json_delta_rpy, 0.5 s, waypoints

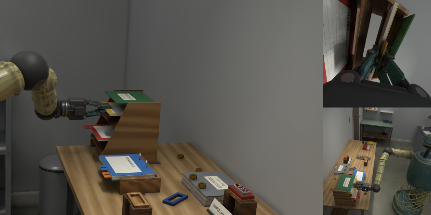R 927 301 994, 99 -16 0, 0 0 100, 6. Base. Camera 184 -1546 1467, 46 86 -22, 89 -46 7

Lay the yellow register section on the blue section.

{"arm": {"position": {"x": -95.0, "y": 14.1, "z": 4.9}, "rotation": {"roll": 0.0, "pitch": -0.1, "yaw": 0.0}, "grip": 0.00}, "base": {"forward": -0.1, "left": 0.0, "turn_left": 0.0}}
